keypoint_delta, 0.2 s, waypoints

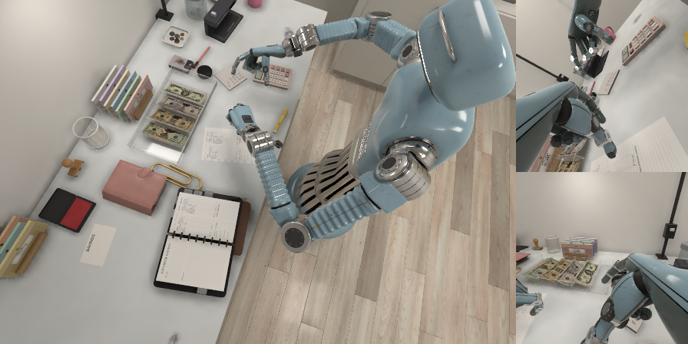R 47 830 667, -20 79 -59, -95 0 32, 73, tips 17 22 126, 16 155 128, 7 69 82, -10 63 72, -21 61 63. L 5 890 497, -28 96 1, 20 7 -98, 22, tips 17 -55 128, 16 -118 127, 7 -70 80, -9 -62 69, -21 -60 60. Camera 1700, 9 94 32, 100 -9 0

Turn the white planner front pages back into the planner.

R501501500495500501503500499t499501500i501500500m500500500r500500500l501501500 L500501500499499504501500495t499498499i499499500m500501501r500499503l501500502
